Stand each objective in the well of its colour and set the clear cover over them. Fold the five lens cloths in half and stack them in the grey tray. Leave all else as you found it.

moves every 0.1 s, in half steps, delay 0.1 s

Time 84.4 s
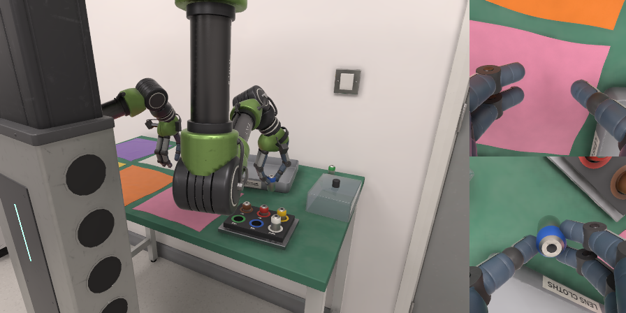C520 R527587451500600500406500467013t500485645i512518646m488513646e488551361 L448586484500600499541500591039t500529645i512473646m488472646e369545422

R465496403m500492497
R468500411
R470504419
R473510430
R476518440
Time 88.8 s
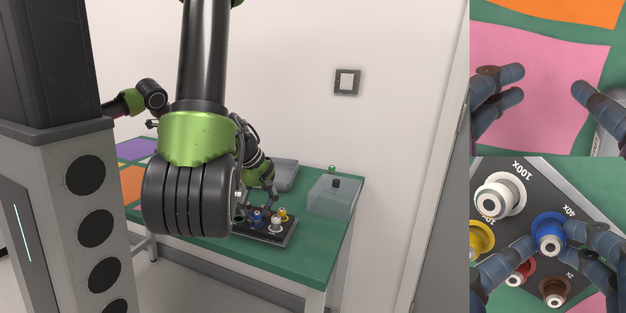C520 R515600422502600498406501467021t500481645i512522647m488516646e488539331 L448586484500600500541500591039t500529645i512473646m488472646e369545422

Ri500503500
hold
R500490500
R500474500501500502500
R501454502
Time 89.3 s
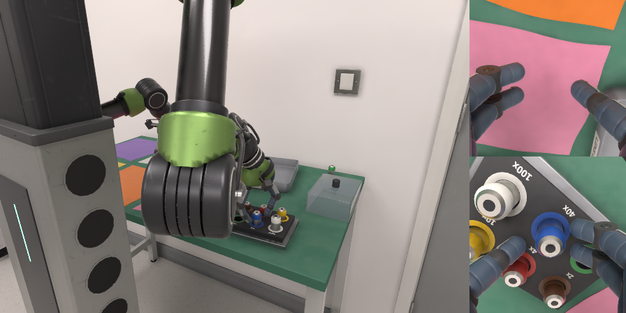C520 R515600422502600498406501467037t500472645i512527647m488527646e488539331 L448586484500600500541500591039t500529645i512473646m488472646e369545422

R505436506502500503500
R519434524
R541448549501502502500
R561470574501504502500t500496500i500504500m500504500
R574486592500506500500
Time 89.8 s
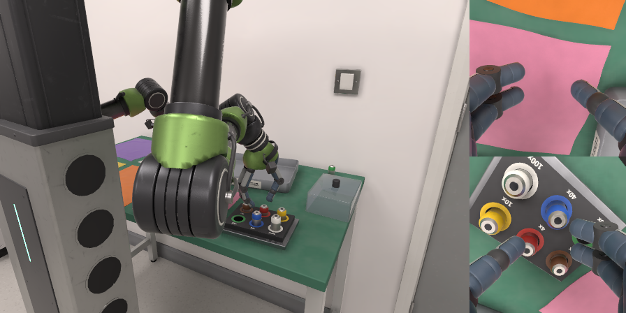C520 R519588426500600500406500467038t500472645i512527647m488527646e483543340 L448586484500600500541500591039t500529645i512473646m488472646e369545422

R579494598
R582496601500504500500
R582498598500504500500
R582498598502506499500
R582496598502506499500
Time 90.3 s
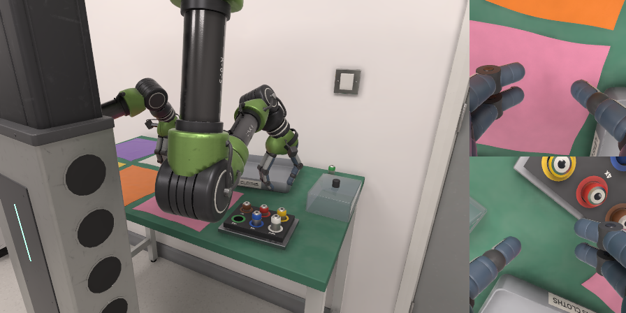C520 R535587447499600500404499470045t500468645i512531647m488531646e487552367 L448586484500600500541500591039t500529645i512473646m488472646e369545422

R581496599502506499500
R579496598
R579498598500504497500
R581496597502504499500
R581496597502506499500
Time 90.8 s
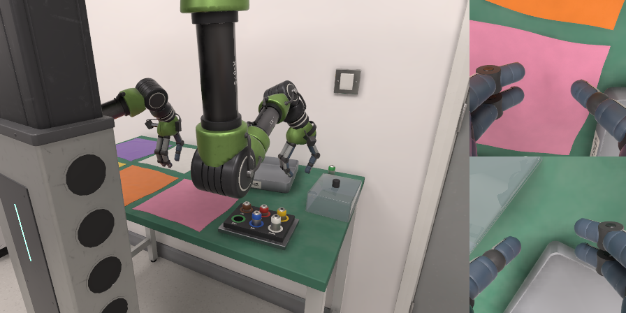C520 R552587468500600500403500474045t500468645i512531647m488531646e499552392 L448586484500600500541500591039t500529645i512473646m488472646e369545422

R581496597502506499500
R581500597
R581502594502504499500
R579506588502504499500
R577508582502504499500
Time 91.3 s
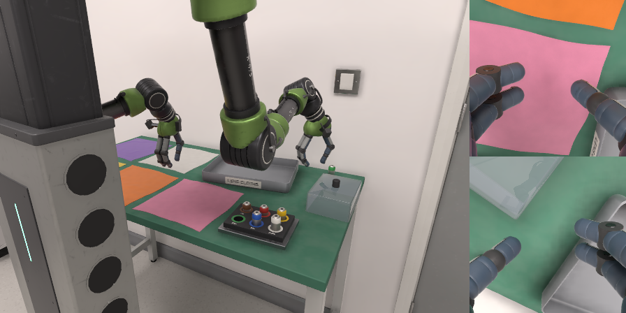C520 R570587489500600500403499477045t500468645i512531647m488531646e512546413 L448586484500600500541500591039t500529645i512473646m488472646e369545422

R572512573502504499500
R566512565502504499500
R560514557
R551512549
R545510541502502499500
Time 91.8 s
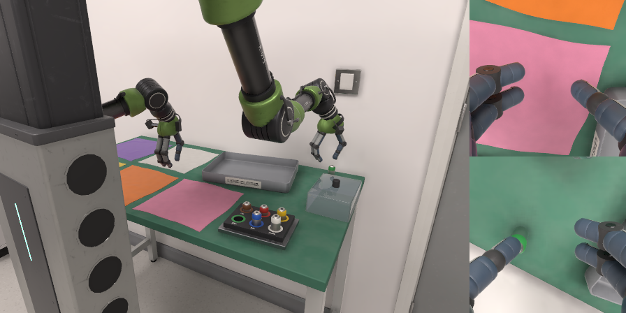C520 R585590504500600500402499480045t500468645i512531647m488531646e523535428 L448586484500600500541500591039t500529645i512473646m488472646e369545422

R537506534
R531506529502502499500
R522504521
hold
hold
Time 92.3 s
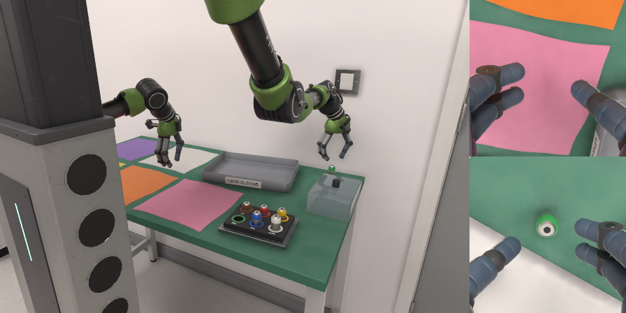C520 R592592511500600500402500481045t500468645i512531647m488531646e528528435 L448586484500600500541500591039t500529645i512473646m488472646e369545422

hold
R499498498
hold
R499500498
R497512500
R497524500
R496536501
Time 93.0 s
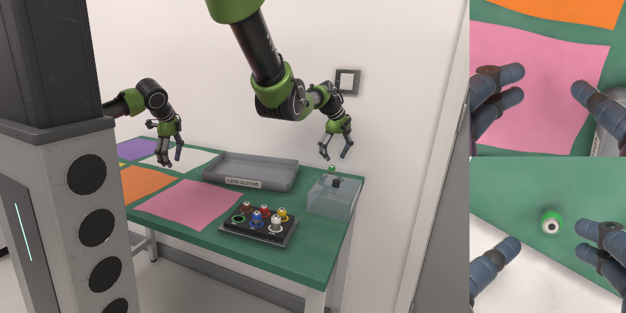C520 R592593511500600500402500481045t500468645i512531647m488531646e528527435 L448586484500600500541500591039t500529645i512473646m488472646e369545422

R497542500
R497542500
R497538500
R497528500
R499522498
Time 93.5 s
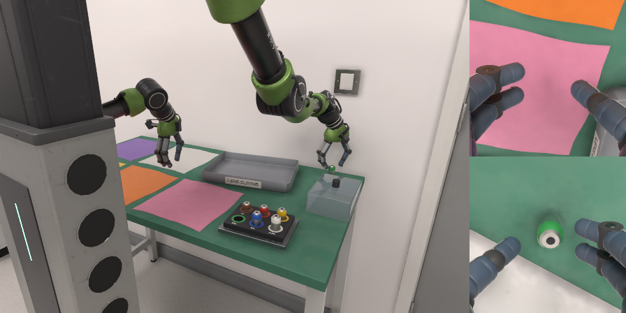C520 R592602511500600500402500481045t500468645i512531647m488531646e529525437 L448586484500600500541500591039t500529645i512473646m488472646e369545422

R499514498
hold
hold
hold
hold
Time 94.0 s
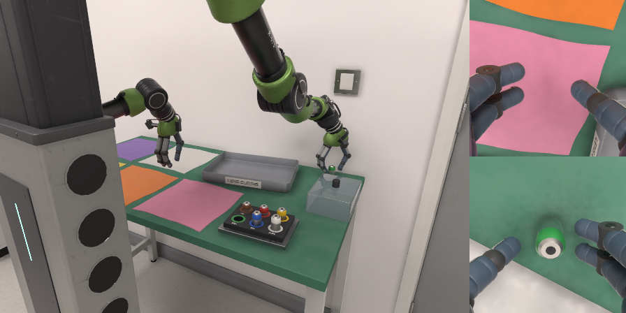C520 R592604511500600500402500481045t500468645i512531647m488531646e529525438 L448586484500600500541500591039t500529645i512473646m488472646e369545422

hold
hold
R499496496
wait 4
Rt500504500i500495500m500496500
hold
Rt500504500i500495500m500495500
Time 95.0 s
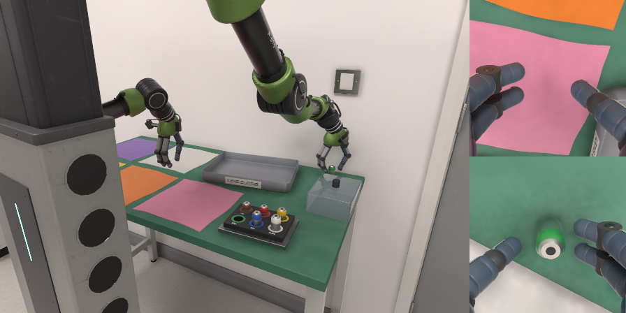C520 R592604511500600500402500481040t500471645i512527647m488528646e529525437 L448586484500600500541500591039t500529645i512473646m488472646e369545422

Rt500504500i500495500m500496500
Rt500504500i500495500m500496500
Rt500504500i500495500m500496500
Rt500504500i500495500m500496500
Rt500504500i500495500m500496500
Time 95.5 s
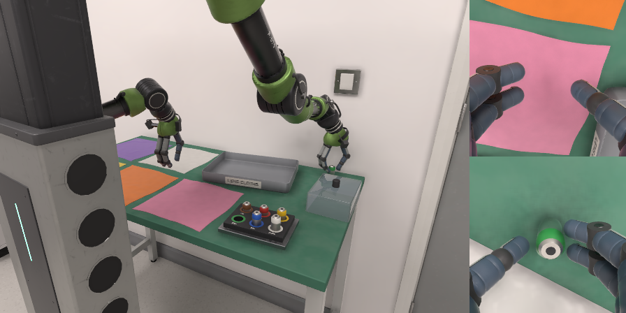C520 R592604511500600500402500481027t500477645i512520647m488522646e529525437 L448586484500600500541500591039t500529645i512473646m488472646e369545422

Rt500504500i500495500m500496500
Rt500504500i500495500m500496500
Rt500504501i500494500m500496501
Rt500504500i500497499m500496500
Rt500499500i500500499m500495500
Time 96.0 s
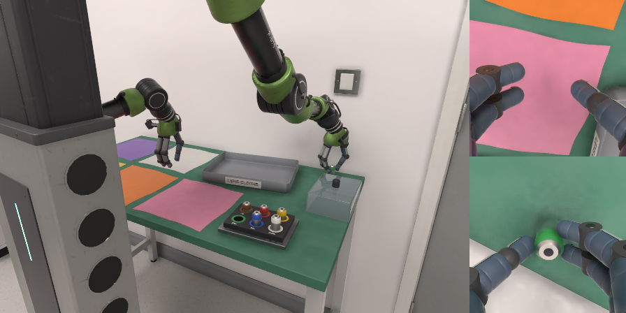C520 R592604511500600500402500481017t500482646i512516647m488517647e529525437 L448586484500600500541500591039t500529645i512473646m488472646e369545422

Rm500494500
Rt500504499i500496499m500498499
Rt500511497i500493498m500496498
Rt500512496i500492498m500496498
Rm500494497
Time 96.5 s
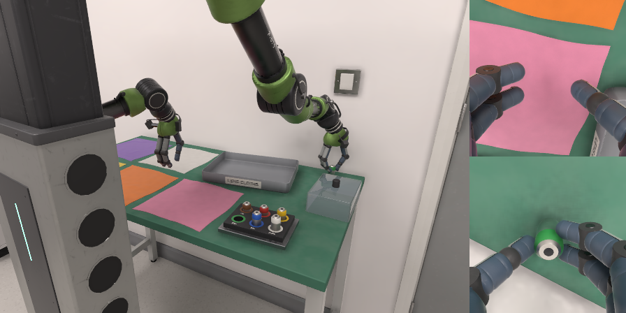C520 R592604511500600500402500481015t500483645i512515647m488515647e529525437 L448586484500600500541500591039t500529645i512473646m488472646e369545422

Rt500509497i500491497
Rm500493497
Ri500490497
hold
Rt500509497
Ri500490496
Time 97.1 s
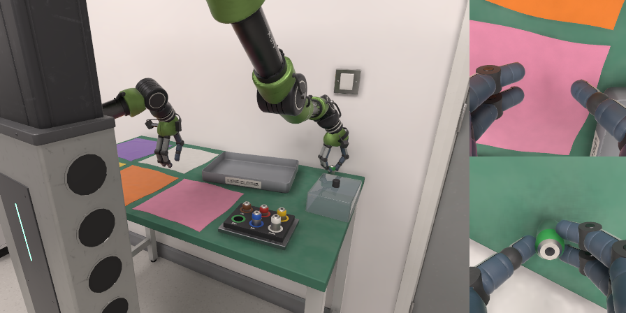C520 R592604511500600500402500481015t500483645i512515647m488515646e529525437 L448586484500600500541500591039t500529645i512473646m488472646e369545422

R498494497t500510496m500492497
R498480497
R498462497i500489496
R499440498t500511496
R496424495
R480420480t500512496i500488495m500491497
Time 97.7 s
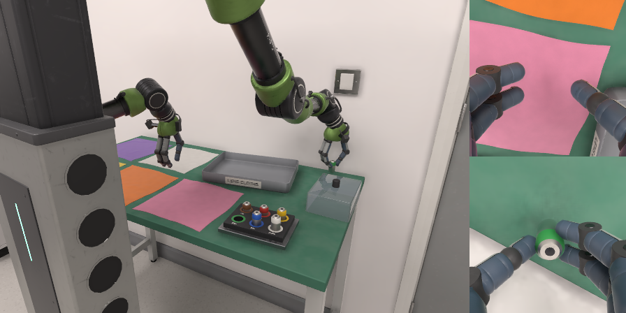C520 R591596511500600500402500481014t500483645i512515647m488515646e528528435 L448586484500600500541500591039t500529645i512473646m488472646e369545422

R458426462500498500500
R430448440
R414472425498496501500
R403490416498496501500
R402498414498494501500
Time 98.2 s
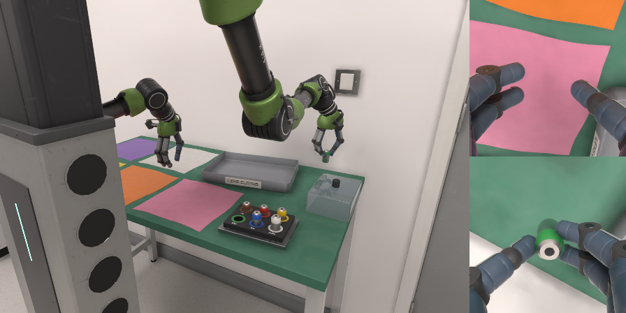C520 R578586500500600501402501479014t500483645i512515647m488515646e517540422 L448586484500600499541500591039t500529645i512473646m488472646e369545422

R402500414
R404500413498496501500
R402500411498496501500
R404500410498494501500
R404502410
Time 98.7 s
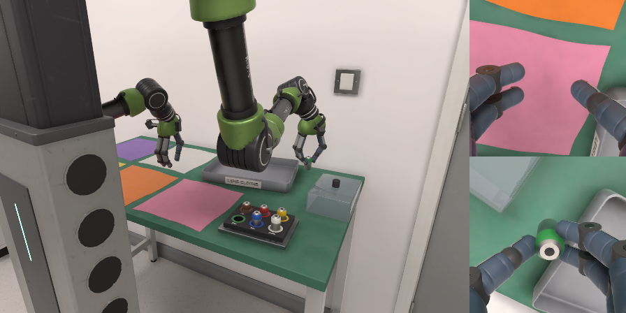C520 R558586482500600501403500476014t500483645i512515647m488515646e503550402 L448586484500600499541500591039t500529645i512473646m488472646e369545422

R406502409498494501500
R406500409
R407500408498494501500
R407500408
R408500409500496500500
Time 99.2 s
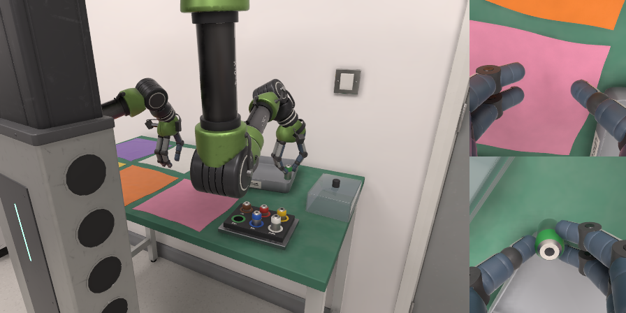C520 R538586463500600500404500472014t500483645i512515647m488515646e493553380 L448586484500600499541500591039t500529645i512472646m488472646e369545422

R407500408500496500500
R408500409500494500500
R412500411
R416498416498496501500
R423500421500496503500
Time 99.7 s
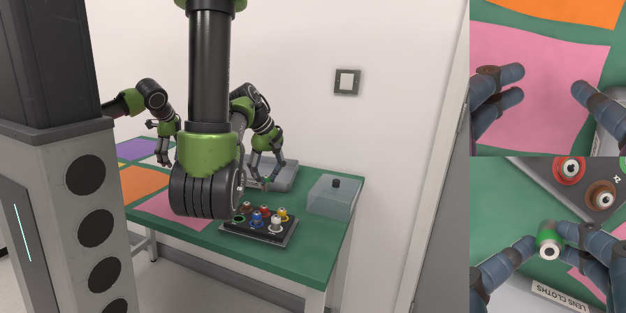C520 R519586444501600500405501469014t500483645i512515647m488515646e489550355 L448586484500600500541500591039t500529645i512473646m488472646e369545422

R428502427500496503500
R438510434
R447516442498498501500
R459526451
R469530461
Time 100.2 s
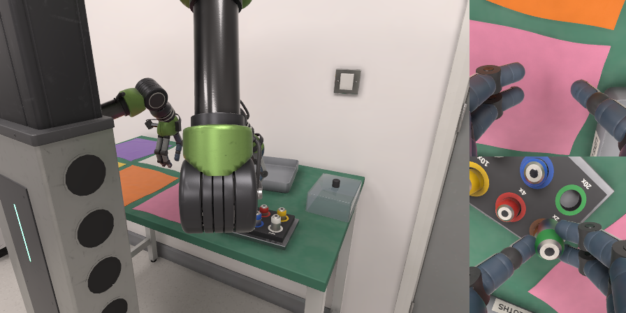C520 R507589431500600500406501467014t500483645i512515647m488515646e497544340 L448586484500600500541500591039t500529645i512473646m488472646e369545422

R478530469i500487495
R486528475
hold
R497510492
hold
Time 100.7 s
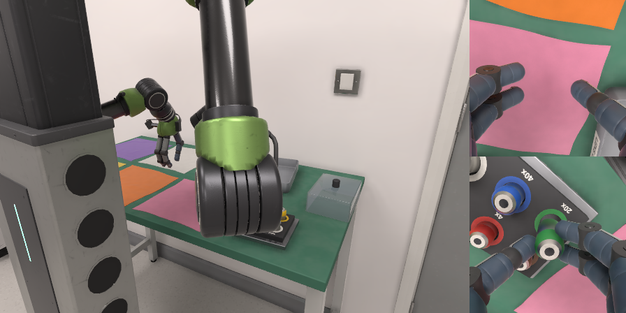C520 R504594426500600500406500467014t500483645i512515647m488515646e501541335 L448586484500600500541500591039t500529645i512473646m488472646e369545422

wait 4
R498498501
hold
R498500501
hold
hold
R498506501
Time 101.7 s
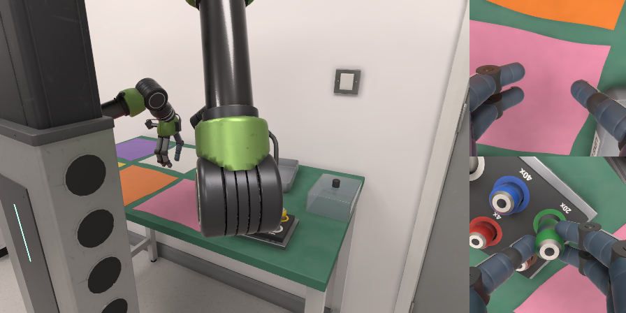C520 R503594426500600500406500467014t500483645i512515647m488515646e501541335 L448586484500600500541500591039t500529645i512473646m488472646e369545422

R497512502
R497516502
R498514501
R500512500
R500510500
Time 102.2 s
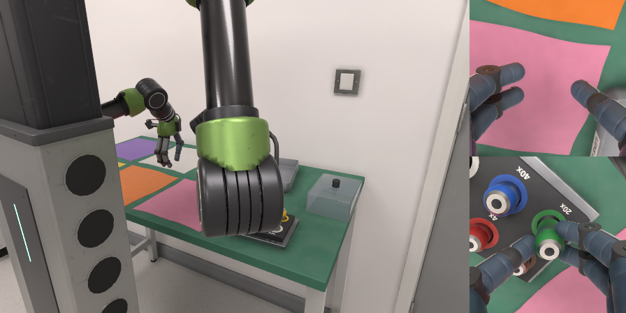C520 R503597427500600500406500467014t500483645i512515647m488515646e501541336 L448586484500600500541500591039t500529645i512472646m488472646e369545422

R500510500
R500510500
R500512500
R499512498t500511496i500486494m500492498
R499512498
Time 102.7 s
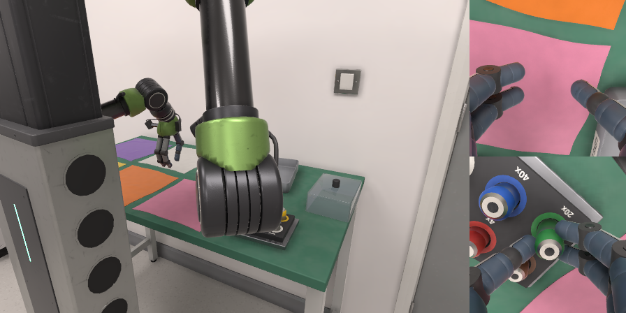C520 R503599427500600500406500467014t500483645i512515646m488515646e501541336 L448586484500600500541500591039t500529645i512473646m488472646e369545422

R499510498
R500508500
hold
hold
hold
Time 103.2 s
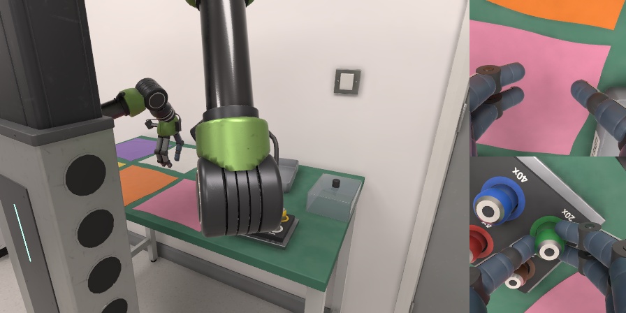C520 R503601426500600500406500467014t500483645i512514646m488515647e501541336 L448586484500600500541500591039t500529645i512473646m488472646e369545422

Rt500506498i500493497m500496498
Rt500501500i500499500m500499500
Rt500499500i500501500m500502500
Rt500497500i500503500m500503500
Rt500496500i500503500m500504500
Rt500492500i500508500m500509500
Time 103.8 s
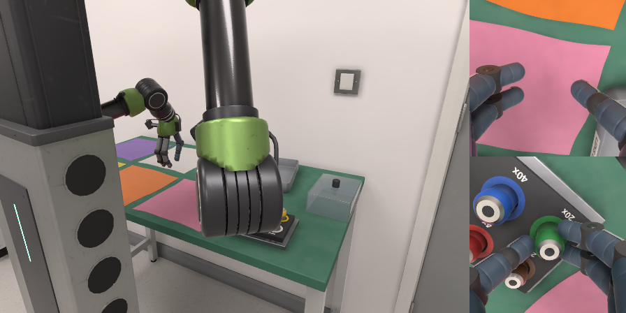C520 R503601427500600500406500467021t500480645i512518647m488518647e501541336 L448586484500600500541500591039t500529645i512473646m488472646e369545422

Rt500492500i500510500m500509500
Ri500507500
Ri500504500
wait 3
R500496500 L500496500
R499484498e502482499 L500482500e498484501
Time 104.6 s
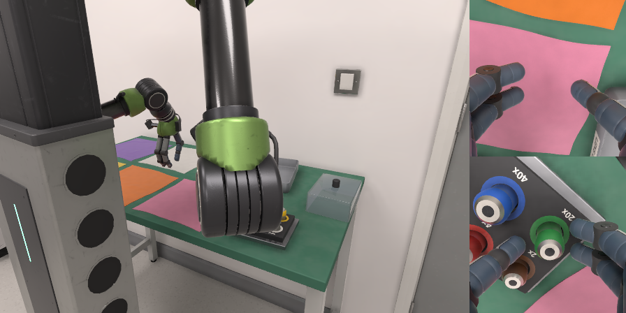C520 R503601427500600500406500467038t500472646i512527647m488527647e501541336 L448586484500600500541500591039t500529645i512473646m488472646e369545422

R499466498e502464499 L500464500e498466501
R499448498e502448499 L500446500e498450501
R500436500e500444500 L500436500e501446502
R500434500e499444498 L499434498e501446502
R500438500e500446500 L499440498e498446501
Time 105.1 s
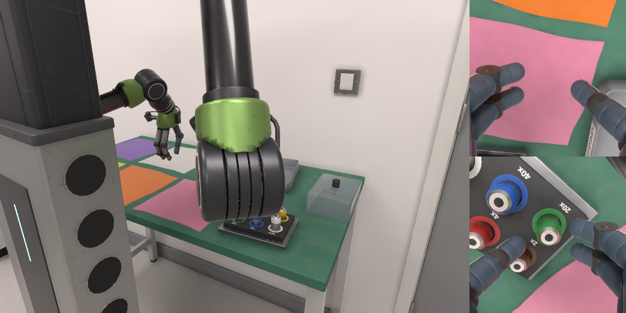C520 R503592426500600500406500467038t500472646i512527647m488527647e501532336 L448577484500600500541500591039t500529645i512473646m488472646e370536422

R500444500e500446500 L500446500e498446501
R500450500e500446500 L500452500e498446501
R500462500e500448500 L500462500e497448500
hold
hold
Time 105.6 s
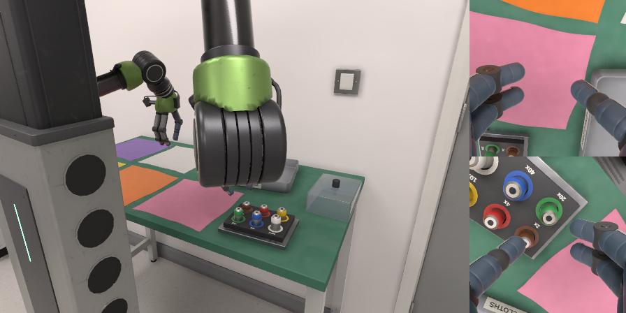C520 R503581426500600500406500467038t500472646i512527647m488527647e501522336 L448566484500600500541500591039t500529645i512473646m488472646e369525422

hold
hold
hold
R512498506500506500500t500499500i500501500m500502500
R527500512500512500500t500496500i500504500m500504500
R543500519500520500500
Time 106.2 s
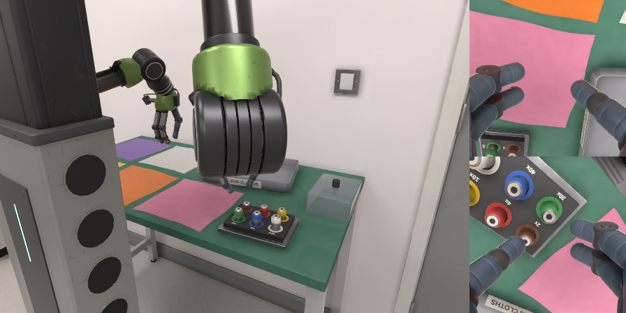C520 R504581427500600500405500469039t500471646i512527647m488528647e499522337 L448566484500600500541500591039t500529645i512473646m488472646e369525422

R555500525500526500500
R570500531500534500500
R581502535500540500500
R591502538500544497500
R595502540500546497500
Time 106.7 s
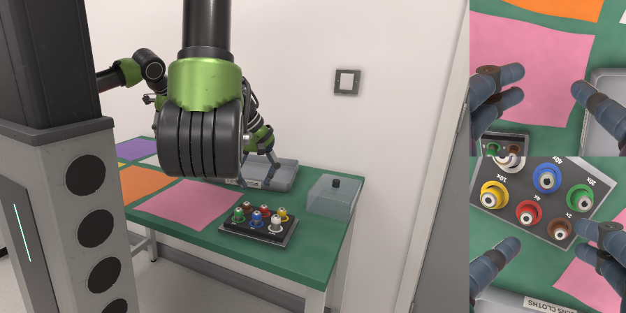C520 R517581433499600500400499490045t500468646i512531647m488531647e487527348 L448566484500600500541500591039t500529645i512473646m488472646e369525422

R596500542500546497500
R596500542499548498500
R597500543499548498500
R596500542499548498500
R596500542500546500500
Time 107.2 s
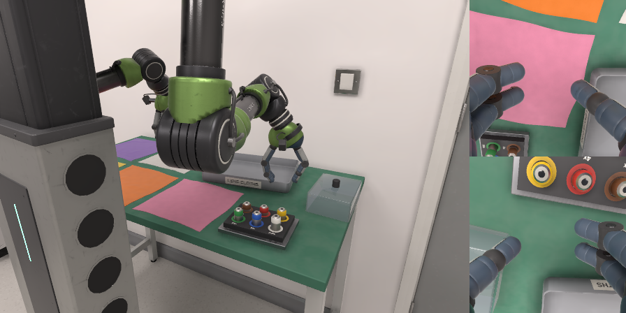C520 R538582442500600500403500524045t500468646i512531647m488531647e488532369 L448566484500600500541500591039t500529645i512473646m488472646e369525422

R595502540502546499500
R595500540502546499500
R591500538499544498500
R584500536499540498500
R576500532499536498500
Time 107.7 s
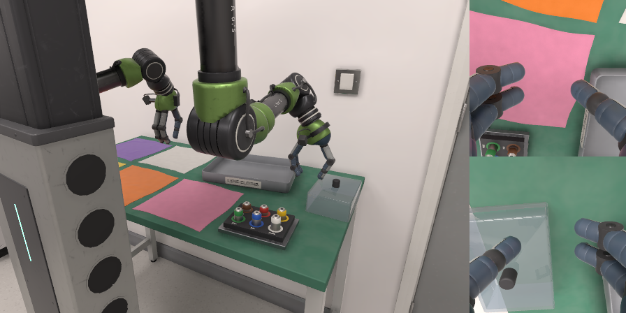C520 R558582450499600500416499555045t500468646i512531647m488531647e498533389 L448566484500600500541500591039t500529645i512473646m488472646e369525422

R568500528500534497500
R560498524500530500500
R552498520500526500500
R545498518500522500500
R535500516502518499500
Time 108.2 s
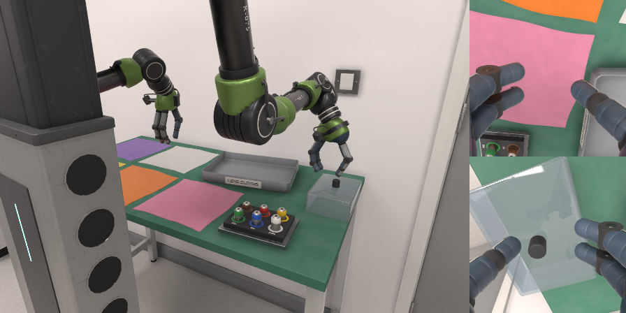C520 R571583456499600500431500572045t500468646i512531647m488531647e508530401 L448566484500600500541500591039t500529645i512473646m488472646e369525422

R527500512502514499500
R518500506
R507498502500504500500
R502498499
hold
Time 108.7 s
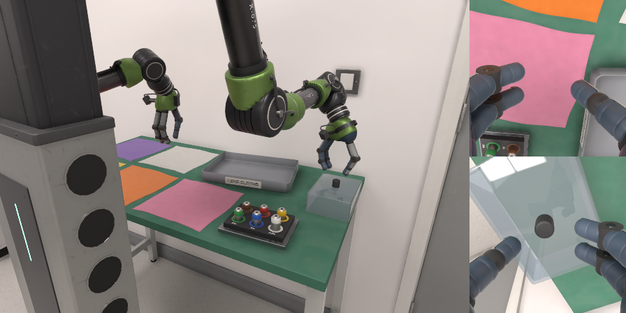C520 R576583459500600500437500578045t500468646i512531647m488531647e512528404 L448566484500600500541500591039t500529645i512473646m488472646e369525422

R499498498
hold
R499506498
R503516498
R505530496
R506538495
R505540496
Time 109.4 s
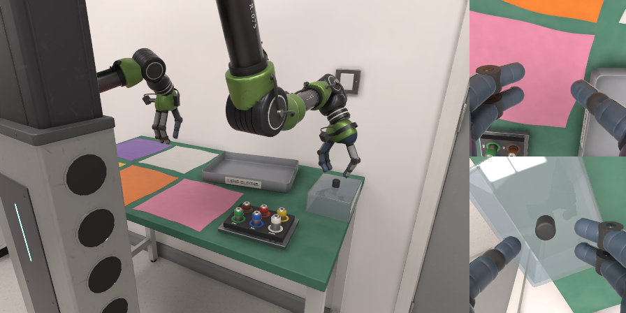C520 R577586458500600500437500578045t500468646i512531647m488531647e512528404 L448566484500600500541500591039t500529645i512473646m488472646e369525422

R503536498
R500530497
R499524498
R499518498
hold
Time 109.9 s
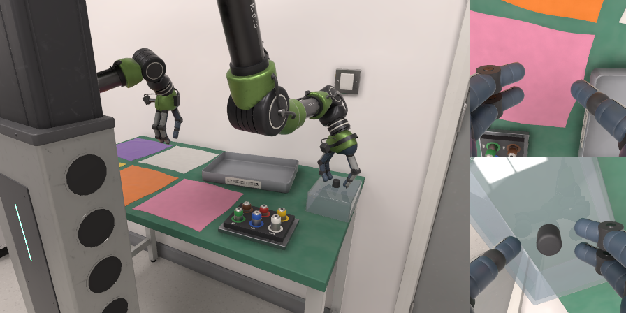C520 R577593458500600500437500578045t500468646i512531647m488531647e512528405 L448566484500600500541500591039t500529645i512473646m488472646e369525422

hold
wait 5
R499498496
hold
hold
hold
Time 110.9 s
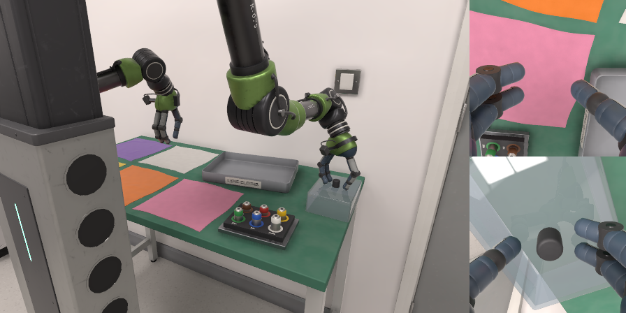C520 R577594458500600500437500578045t500468646i512531647m488531647e512528405 L448566484500600500541500591039t500529645i512473646m488472646e369525422

Rt500504500i500495500m500495500
Rt500505500
Rt500505500i500495500m500494500
Rt500505500i500495500m500494500
Rt500505500i500495500m500494500
Rt500505500i500495500m500494500
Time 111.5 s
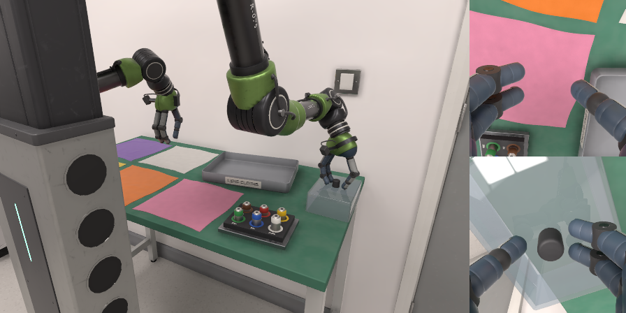C520 R577594458500600500437500578032t500475646i512524647m488523647e512528405 L448566484500600500541500591039t500529645i512473646m488472646e369525422

Rt500505500i500495500m500494500
Rt500505500i500495500m500494500
Rt500505500i500495500m500494500
Rt500505500i500495500m500494500
Rt500505500i500494500m500499499
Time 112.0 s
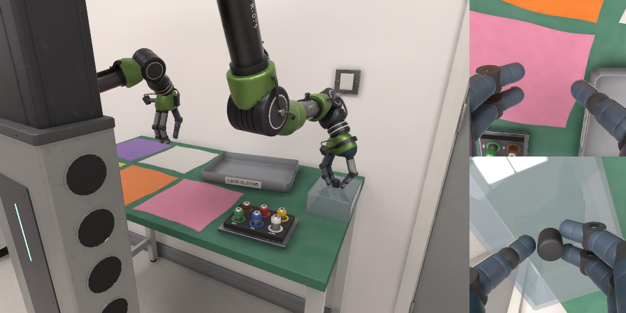C520 R577594458500600500437500578017t500482646i512517647m488516647e512528405 L448566484500600500541500591039t500529645i512473646m488472646e369525422

Rt500501500i500494500
Ri500494500
Rt500508497i500494498m500491498
Rt500515494i500490495m500486496
Rt500516493i500489494m500486495
Rt500516493
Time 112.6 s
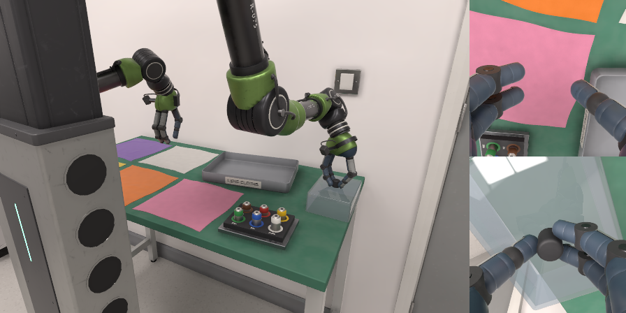C520 R577594458500600500437500578011t500485645i512512646m488514647e512528405 L448566484500600500541500591039t500529645i512473646m488472646e369525422

Ri500489495m500486495
hold
Rt500516493i500488495
Rm500485494
Rt500517493
hold
R499490498t500518492i500487494m500484494
R499474498
R496456498500498500500i500486494
R488442494500492500500t500519491m500483493
R477440490500482500500t500520491i500485494m500482493
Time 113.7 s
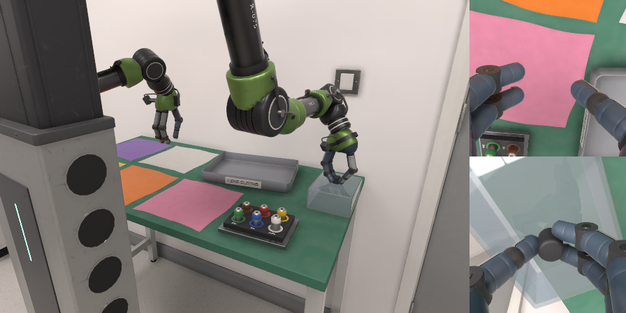C520 R577589458500600500436500577010t500486645i512512646m488515647e511528404 L449566484500600500541500591039t500529645i512473646m488472646e369525422

R468450485500472500500t500520490i500485493m500481492
R464462483499466498500
R458472479499462498500i500484493
R457476481500462500500
R456476479500460500500
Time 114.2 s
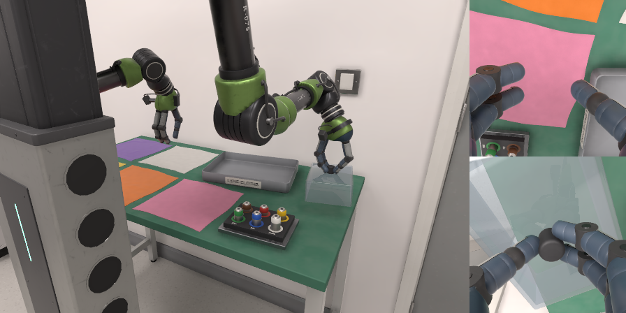C520 R570581454500600500420500560010t500486645i512512646m488515647e504531395 L448566484500600500541500591039t500529645i512473646m488472646e369525422

R456478479500460500500
R456478479500460500500
R454480477500462500500
R453482476500462500500
R453486476500460500500
